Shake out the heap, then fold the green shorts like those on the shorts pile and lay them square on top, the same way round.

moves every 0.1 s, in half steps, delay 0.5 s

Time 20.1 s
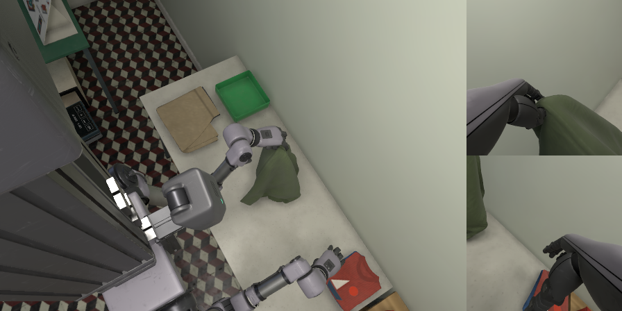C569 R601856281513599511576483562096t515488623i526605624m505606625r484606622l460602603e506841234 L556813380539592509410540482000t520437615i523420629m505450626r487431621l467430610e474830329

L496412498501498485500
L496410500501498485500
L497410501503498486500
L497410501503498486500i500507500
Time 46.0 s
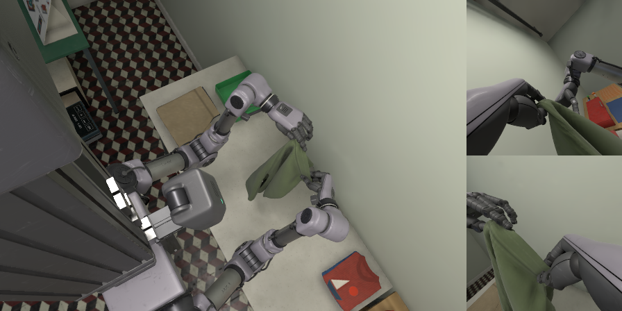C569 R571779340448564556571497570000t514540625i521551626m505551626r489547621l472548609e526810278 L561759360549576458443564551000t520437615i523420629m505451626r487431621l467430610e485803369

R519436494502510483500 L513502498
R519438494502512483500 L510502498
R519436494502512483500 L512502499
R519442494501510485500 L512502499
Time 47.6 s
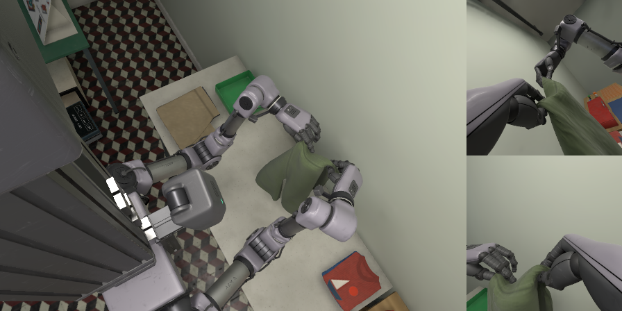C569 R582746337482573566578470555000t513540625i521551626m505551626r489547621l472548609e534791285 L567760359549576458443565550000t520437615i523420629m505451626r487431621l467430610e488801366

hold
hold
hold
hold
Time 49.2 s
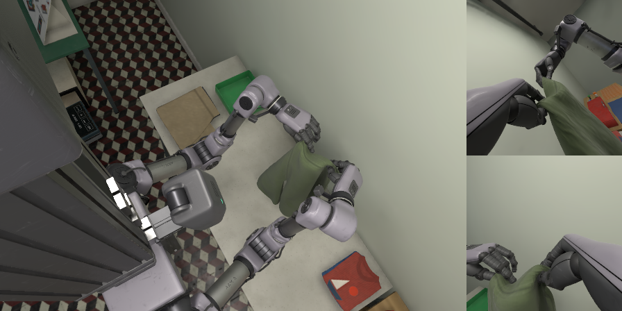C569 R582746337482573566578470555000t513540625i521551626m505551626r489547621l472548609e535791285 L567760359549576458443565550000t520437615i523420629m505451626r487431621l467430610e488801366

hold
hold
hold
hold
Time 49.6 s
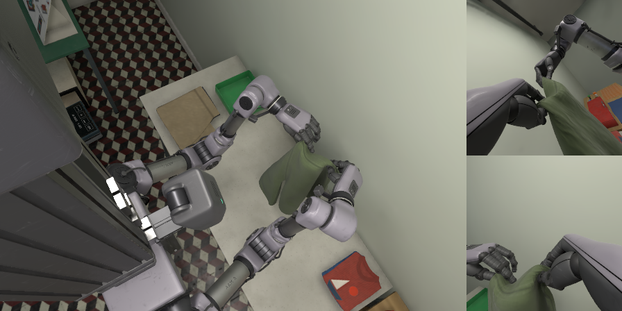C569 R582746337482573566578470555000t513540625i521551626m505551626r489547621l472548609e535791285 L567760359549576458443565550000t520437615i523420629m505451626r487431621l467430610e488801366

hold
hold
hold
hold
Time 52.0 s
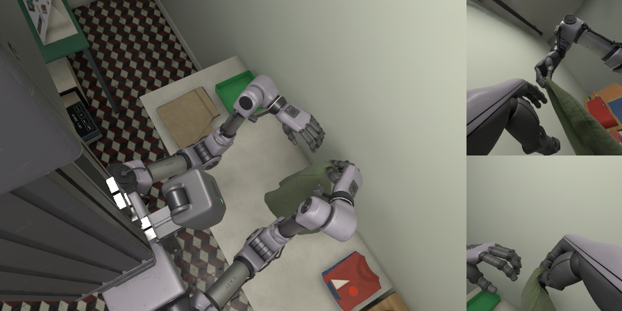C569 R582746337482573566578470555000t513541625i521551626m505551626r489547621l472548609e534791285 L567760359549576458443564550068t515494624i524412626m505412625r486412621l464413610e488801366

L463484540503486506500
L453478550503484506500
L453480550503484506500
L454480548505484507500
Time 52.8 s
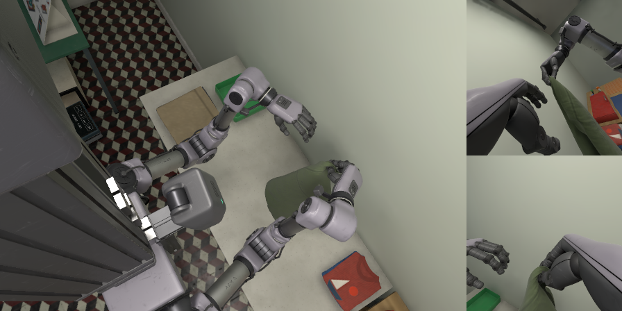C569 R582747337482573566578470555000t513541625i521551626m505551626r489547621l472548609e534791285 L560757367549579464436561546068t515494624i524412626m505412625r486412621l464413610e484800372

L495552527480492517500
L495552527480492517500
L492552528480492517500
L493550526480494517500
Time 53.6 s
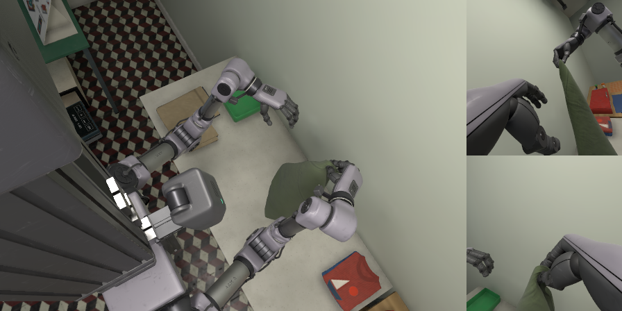C569 R582747337482573566578470555000t513541625i521551626m505551626r489547621l472548609e534791285 L550768382539582458419552527068t515494624i524412626m505412625r486412621l464413610e470804383

L493552526480492517500
L493550526482492518500
L492552528482492518500
L492550528481494515500
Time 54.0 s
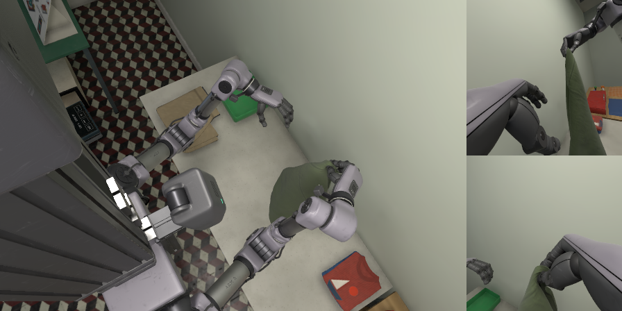C569 R582746337482573566578470555000t513541625i521551626m505551626r489547621l472548609e534791285 L548779387531580448412544515068t515494624i524412626m505412625r486412621l464413610e464807385

L492554528480492517500
L493552526482492518500
L493552526482492518500
L493552526480494517500
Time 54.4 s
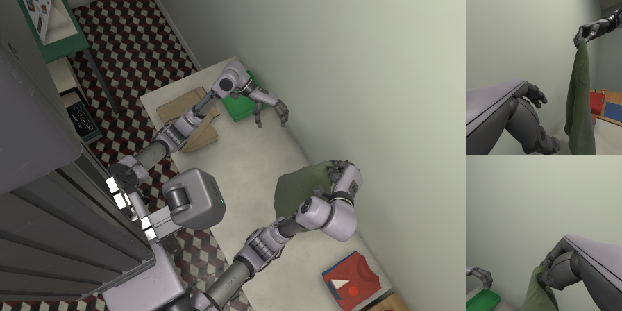C569 R582747337482573566578470555000t513541625i521551626m505551626r489547621l472548609e534791285 L547790393524575438406534504068t515494624i524412626m505412625r486412621l464413610e458809386

L491554527480492517500
L492554528482492518500
L492548523483494516500
L497530514488496510500
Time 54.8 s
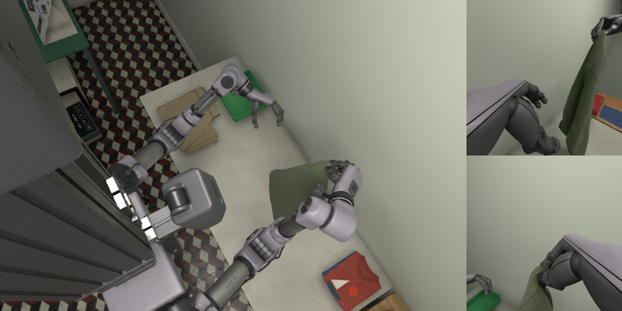C569 R582747337482573566578470555000t513541625i521551626m505551626r489547621l472548609e534791285 L545800398519568429403522495068t515494624i524412626m505412625r486412621l464413610e455810387

hold
hold
hold
hold
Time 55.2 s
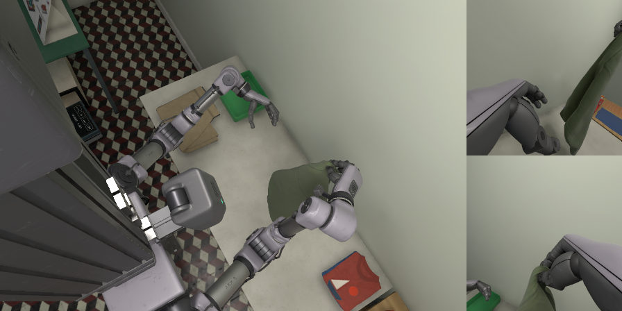C569 R582747337482573566578470555000t513541625i521551626m505551626r489547621l472548609e534791285 L543812403515559421401508488068t515494624i524412626m505412625r486412621l464413610e454811388

hold
hold
hold
hold
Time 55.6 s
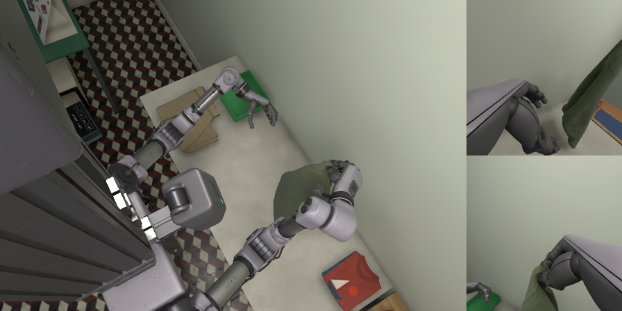C569 R582747337482573566578470555000t513541625i521551626m505551626r489547621l472548609e534791285 L543814404514557419401505486068t515494624i524412626m505412625r486412621l464413610e454810388

hold
hold
hold
hold
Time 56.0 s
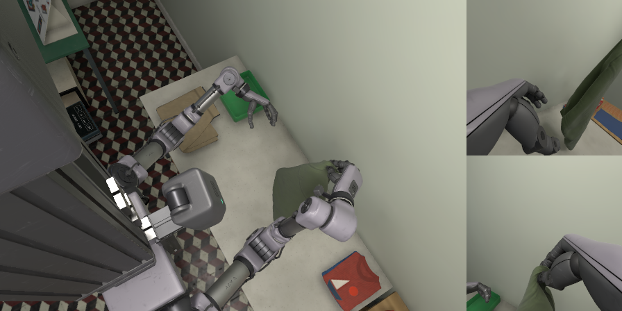C569 R582747337482573566578470555000t513541625i521551626m505551626r489547621l472548609e534791285 L543814404514557419401505486068t515494624i524412626m505412625r486412621l464413610e454811388

hold
hold
hold
hold
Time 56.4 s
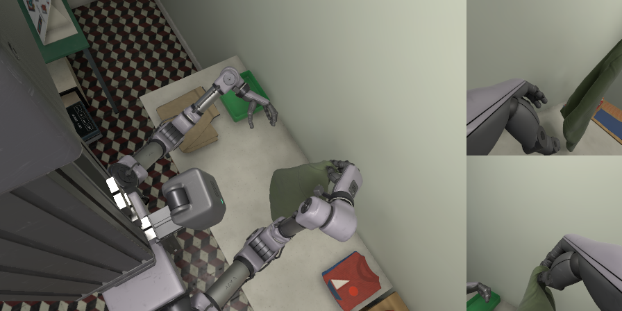C569 R582747337482573566578470555000t513541625i521551626m505551626r489547621l472548609e534791285 L543814404514557419401505486068t515494624i524412626m505412625r486412621l464413610e454811388

hold
hold
hold
hold
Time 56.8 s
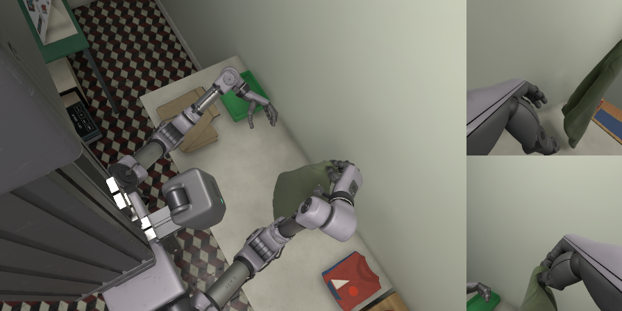C569 R582747337482573566578470555000t513541625i521551626m505551626r489547621l472548609e534791285 L543814404514557419401505486068t515494624i524412626m505412625r486412621l464413610e454811388

hold
hold
hold
hold
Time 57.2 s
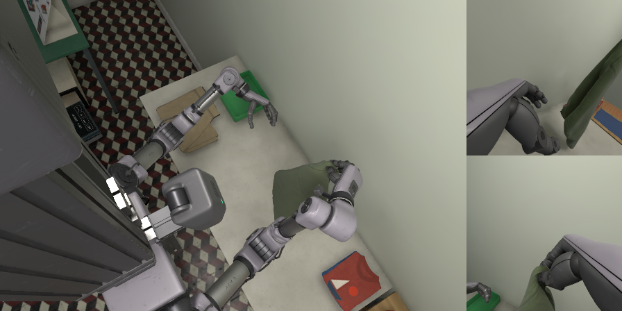C569 R582747337482573566578470555000t513541625i521551626m505551626r489547621l472548609e534791285 L543814404514557419401505486068t515494624i524412626m505412625r486412621l464413610e454811388

hold
hold
hold
hold
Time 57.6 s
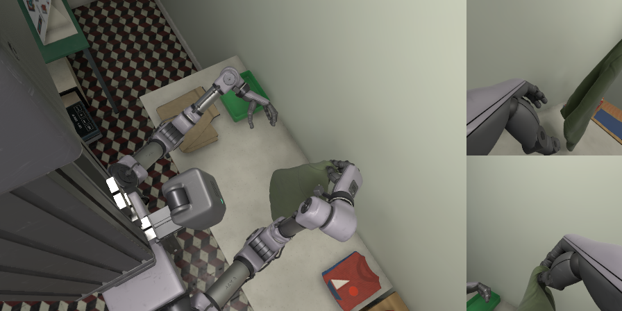C569 R582747337482573566578470555000t513541625i521551626m505551626r489547621l472548609e534791285 L543814404514557419401505486068t515494624i524412626m505412625r486412621l464413610e454811388

hold
hold
hold
hold
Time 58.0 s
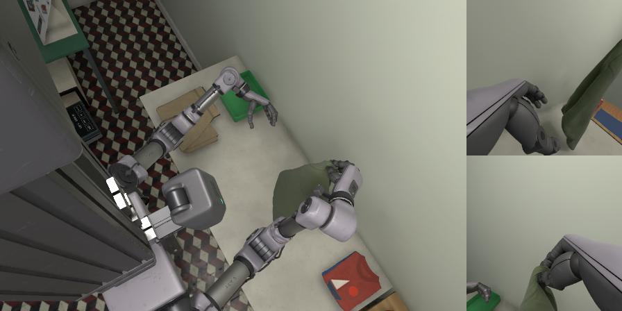C569 R582747337482573566578470555000t513541625i521551626m505551626r489547621l472548609e534791285 L543814404514557419401505486068t515494624i524412626m505412625r486412621l464413610e454811388

hold
hold
hold
hold
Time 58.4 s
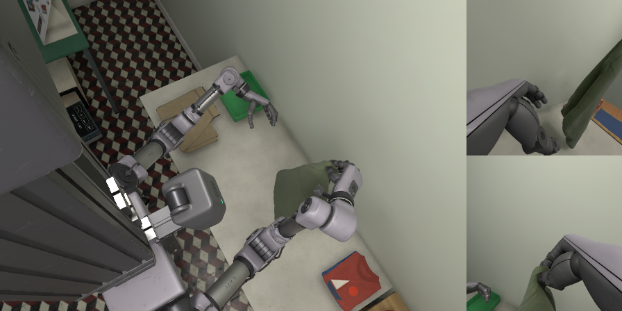C569 R582747337482573566578470555000t513541625i521551626m505551626r489547621l472548609e534791285 L543814404514557419401505486068t515494624i524412626m505412625r486412621l464413610e454811388

hold
hold
hold
hold
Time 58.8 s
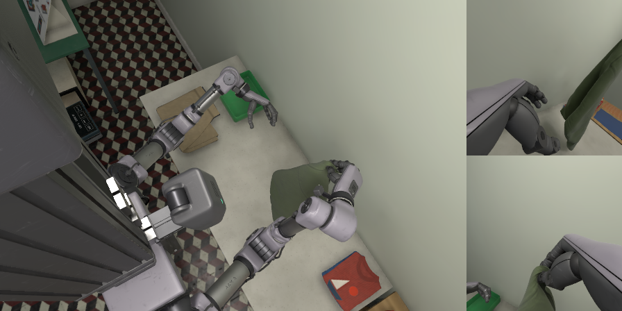C569 R582747337482573566578470555000t513541625i521551626m505551626r489547621l472548609e534791285 L543814404514557419401505486068t515494624i524412626m505412625r486412621l464413610e454811388

hold
hold
hold
hold
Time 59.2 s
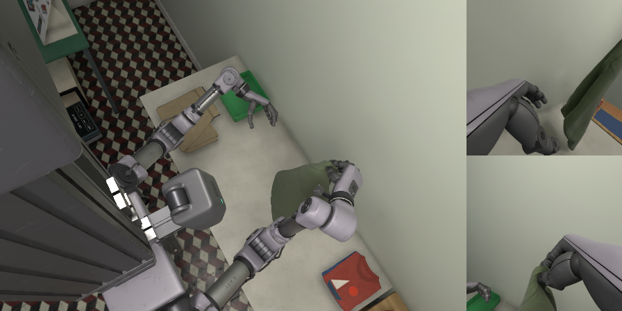C569 R582747337482573566578470555000t513541625i521551626m505551626r489547621l472548609e534791285 L543814404514557419401505486068t515494624i524412626m505412625r486412621l464413610e454811388

hold
hold
hold
hold
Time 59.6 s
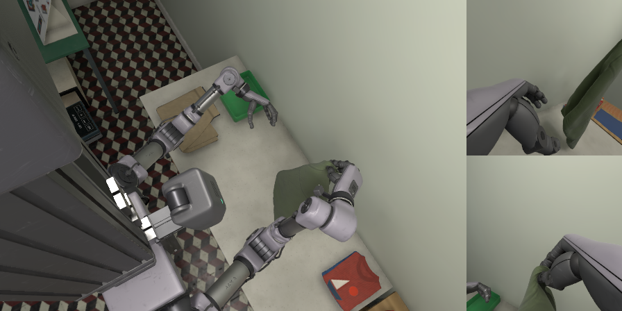C569 R582747337482573566578470555000t513541625i521551626m505551626r489547621l472548609e534791285 L543814404514557419401505486068t515494624i524412626m505412625r486412621l464413610e454811388

hold
hold
hold
hold
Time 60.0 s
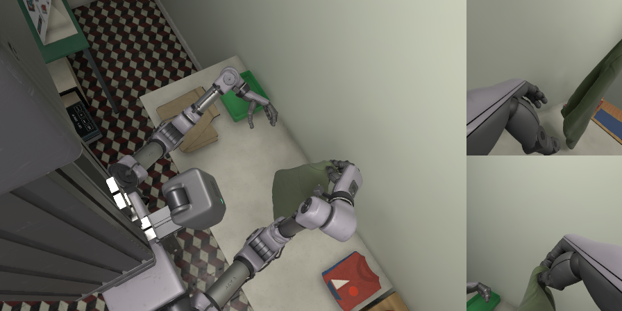C569 R582747337482573566578470555000t513541625i521551626m505551626r489547621l472548609e534791285 L543814404514557419401505486068t515494624i524412626m505412625r486412621l464413610e454811388

hold
hold
hold
hold
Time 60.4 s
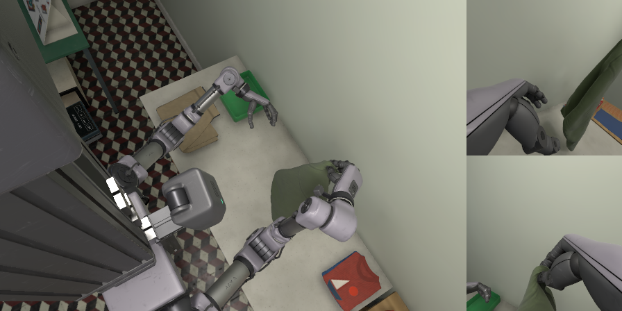C569 R582747337482573566578470555000t513541625i521551626m505551626r489547621l472548609e534791285 L543814404514557419401505486068t515494624i524412626m505412625r486412621l464413610e454811388

hold
hold
hold
hold
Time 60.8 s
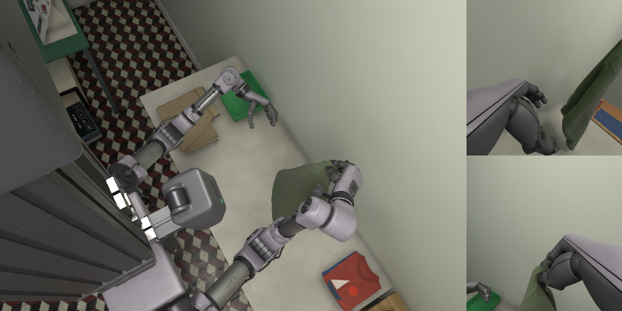C569 R582747337482573566578470555000t513541625i521551626m505551626r489547621l472548609e534791285 L543814404514557419401505486068t515494624i524412626m505412625r486412621l464413610e454811388

hold
hold
hold
hold
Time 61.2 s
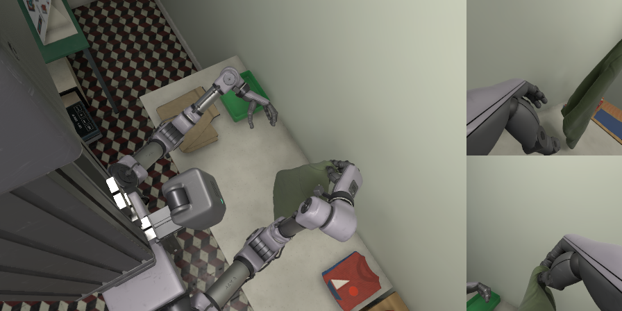C569 R582747337482573566578470555000t513541625i521551626m505551626r489547621l472548609e534791285 L543814404514557419401505486068t515494624i524412626m505412625r486412621l464413610e454811388

hold
hold
hold
hold
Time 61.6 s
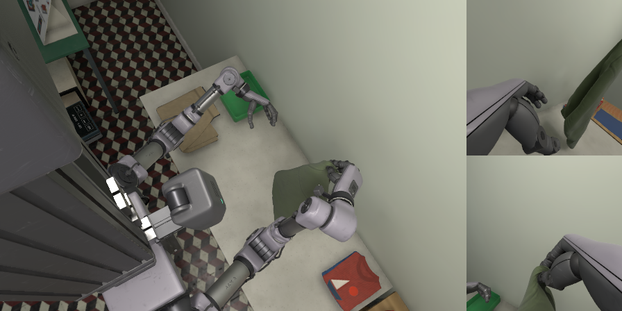C569 R582747337482573566578470555000t513541625i521551626m505551626r489547621l472548609e534791285 L543814404514557419401505486068t515494624i524412626m505412625r486412621l464413610e454811388

hold
hold
hold
hold
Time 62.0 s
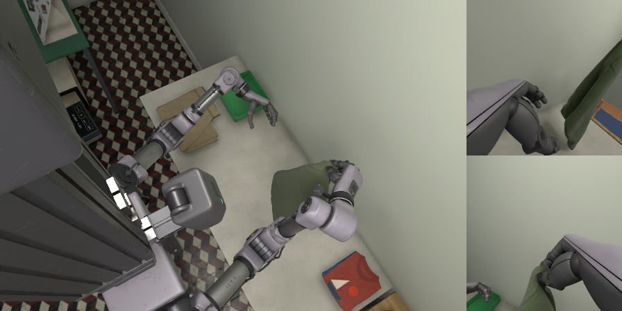C569 R582747337482573566578470555000t513541625i521551626m505551626r489547621l472548609e534791285 L543814404514557419401505486068t515494624i524412626m505412625r486412621l464413610e454811388

hold
hold
hold
hold
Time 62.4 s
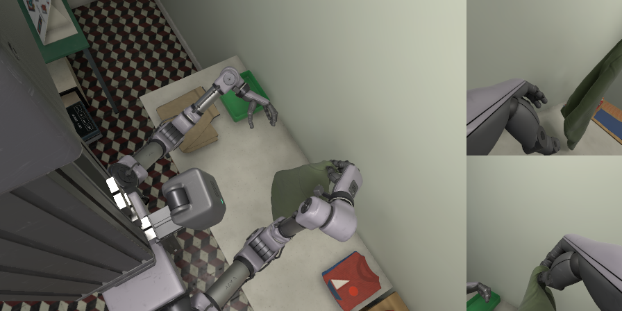C569 R582747337482573566578470555000t513541625i521551626m505551626r489547621l472548609e534791285 L543814404514557419401505486068t515494624i524412626m505412625r486412621l464413610e454811388

hold
hold
hold
hold
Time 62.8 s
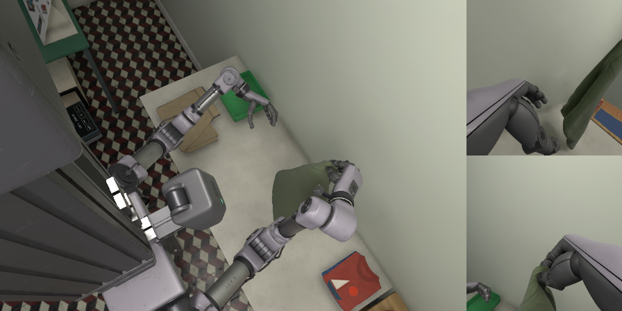C569 R582747337482573566578470555000t513541625i521551626m505551626r489547621l472548609e534791285 L543814404514557419401505486068t515494624i524412626m505412625r486412621l464413610e454811388

hold
R500498500502492496500
R498498499504482493500
R496498498503480490500 L500500500
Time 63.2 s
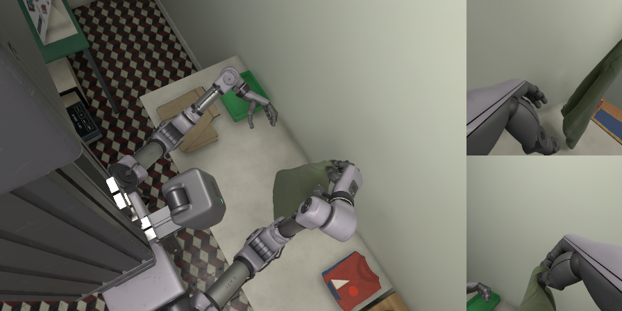C569 R582747337482573566578470555000t513541625i521551626m505551626r489547621l472548609e534791285 L543814404514557419401505486068t515494624i524412626m505412625r486412621l464413610e454811388

R496498498504480488500
R496500500504478488500
R496500498503478490500
R496498498503480490500
R496498500505480491500
